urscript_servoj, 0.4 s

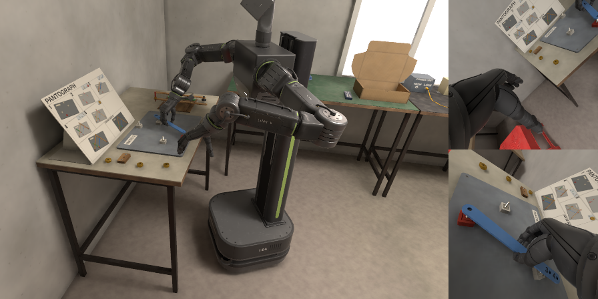R joints 70 59 -97 127 36 -53 55, 435 -138 49, 0 0 -100, 87 49 0, 16, tips 13 23 105, 20 52 106, 6 52 105, -9 36 48, -18 35 43. L joints 127 103 -121 124 91 -63 -8, 398 372 193, 0 0 -100, -87 50 0, 81, tips 13 10 103, 18 -89 104, 3 -90 105, -11 -90 102, -24 -88 86. Torso joints 665. Base. Camera 560 1164 699, -26 -81 -52, -96 27 6
servoj([1.2205, 1.0236, -1.6882, 2.2225, 0.6315, -0.9229, 0.9677]) # right
rq_move(204) # right
set_thumb([0.013, 0.023, 0.105]) # right
set_index([0.020, 0.052, 0.106]) # right
set_middle([0.006, 0.052, 0.105]) # right
set_ring([-0.009, 0.036, 0.048]) # right
set_little([-0.018, 0.035, 0.043]) # right
servoj([2.2249, 1.8053, -2.1079, 2.1659, 1.5955, -1.0933, -0.1404]) # left
rq_move(0) # left
set_thumb([0.013, 0.010, 0.103]) # left
set_index([0.018, -0.089, 0.104]) # left
set_middle([0.003, -0.090, 0.105]) # left
set_ring([-0.011, -0.090, 0.102]) # left
set_little([-0.024, -0.088, 0.086]) # left
set_torso([0.665])
set_base([0.000, 0.000, 0.0000])

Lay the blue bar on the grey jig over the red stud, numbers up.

servoj([1.2120, 1.0247, -1.6887, 2.2186, 0.6193, -0.9139, 0.9718]) # right
rq_move(252) # right
set_thumb([0.014, 0.032, 0.103]) # right
set_index([0.019, 0.047, 0.104]) # right
set_middle([0.005, 0.048, 0.104]) # right
set_ring([-0.009, 0.036, 0.047]) # right
set_base([0.000, 0.000, 0.0003])
